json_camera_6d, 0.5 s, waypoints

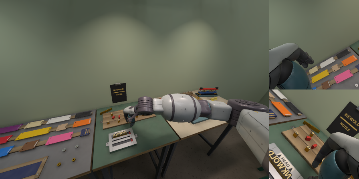R -37 237 646, -2 86 51, -61 -41 68, 12, tips 21 35 153, 23 81 155, 9 54 93. L -508 16 216, 0 88 48, 35 45 -82, 119, tips 22 14 152, 30 -130 154, 6 -130 154. Camera 596, 0 -88 -48
{"right": {"position": [-0.037, 0.237, 0.646], "rotation": [-0.792, 0.293, -0.535, -0.610, -0.413, 0.677], "gripper": 0.012, "thumb": [0.021, 0.035, 0.153], "index": [0.023, 0.081, 0.155], "middle": [0.009, 0.054, 0.093]}, "left": {"position": [-0.508, 0.016, 0.216], "rotation": [0.935, -0.169, 0.311, 0.354, 0.450, -0.820], "gripper": 0.119, "thumb": [0.022, 0.014, 0.152], "index": [0.030, -0.130, 0.154], "middle": [0.006, -0.130, 0.154]}}

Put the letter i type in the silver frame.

{"right": {"position": [-0.006, 0.208, 0.701], "rotation": [-0.335, 0.440, -0.833, -0.941, -0.198, 0.274], "gripper": 0.013, "thumb": [0.021, 0.035, 0.153], "index": [0.023, 0.082, 0.155], "middle": [0.009, 0.054, 0.093]}, "left": {"position": [-0.508, 0.017, 0.216], "rotation": [0.935, -0.169, 0.311, 0.354, 0.449, -0.820], "gripper": 0.119, "thumb": [0.022, 0.014, 0.152], "index": [0.030, -0.130, 0.154], "middle": [0.006, -0.130, 0.154]}}
